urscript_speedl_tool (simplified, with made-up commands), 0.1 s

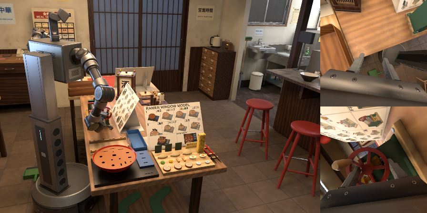R -392 827 1794, -5 8 100, -34 94 -9, 78. L -747 657 2354, 40 91 -11, -25 0 -97, 53. Base. Camera 941, 2 38 93, 100 -4 0

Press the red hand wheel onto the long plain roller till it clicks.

right: speedl(in_tool([-0.007, 0.001, 0.021, 0.00, 0.00, 0.00]), a=5)
right: rq_move(164)
left: speedl(in_tool([0.000, 0.000, 0.000, 0.00, 0.00, 0.00]), a=5)
left: rq_move(131)
set_base([0.000, 0.000, 0.00])
